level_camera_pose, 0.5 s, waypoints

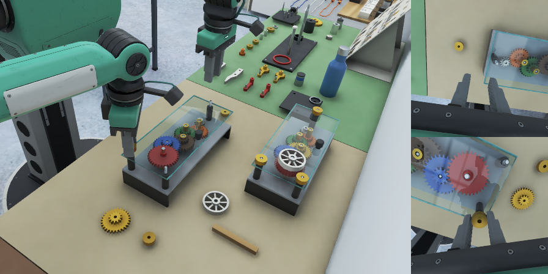R -115 491 524, 0 100 0, 3 0 -100, 24. L 56 443 756, 0 100 0, -52 0 -85, 30. Base. Camera 605, 6 65 75, 100 -9 0
R471623381500600500503500400024 L514611439500600500448500415030 B500500500

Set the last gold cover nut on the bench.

R470618381500600500502500400000
